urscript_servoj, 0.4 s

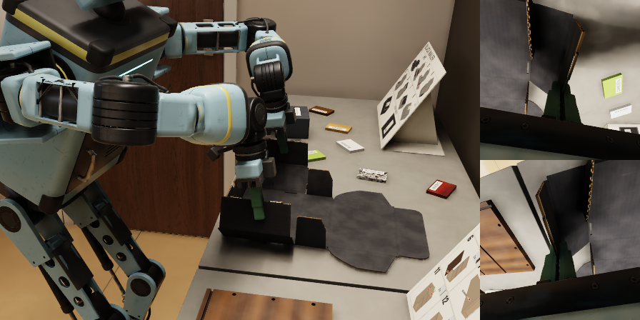R joints 126 28 -110 107 -99 78 -107, 509 -133 108, 22 -13 -97, -11 98 -15, 2. L joints 115 44 -97 117 -107 91 -100, 474 212 109, 18 18 -97, -11 98 16, 3. Torso joints 418. Base. Camera 762 -1033 669, -28 86 -43, 95 32 1
servoj([2.2013, 0.4953, -1.9209, 1.8649, -1.7334, 1.3546, -1.8741]) # right
rq_move(250) # right
servoj([2.0065, 0.7618, -1.6869, 2.0484, -1.8605, 1.5860, -1.7500]) # left
rq_move(247) # left
set_torso([0.418])
set_base([0.000, 0.000, 0.0000])

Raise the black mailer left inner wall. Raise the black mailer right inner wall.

servoj([2.1639, 0.6424, -1.8698, 1.9044, -1.7041, 1.2240, -1.9530]) # right
rq_move(162) # right
servoj([1.9644, 0.9128, -1.6275, 2.0965, -1.8368, 1.4246, -1.8166]) # left
rq_move(162) # left
